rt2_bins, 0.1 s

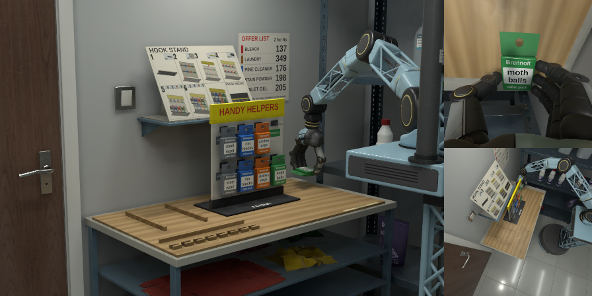R 859 -401 93, 12 -3 -99, 99 2 12, 62, tips 0 -45 176, 30 41 178, 0 41 178, -30 41 178. Base. Camera -945 1688 658, 74 -65 -17, -66 -75 0

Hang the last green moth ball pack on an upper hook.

0 121 132 131 135 116 107 175 128 128 128 128 128 128 128 128 128 128 128 128 128 128 128
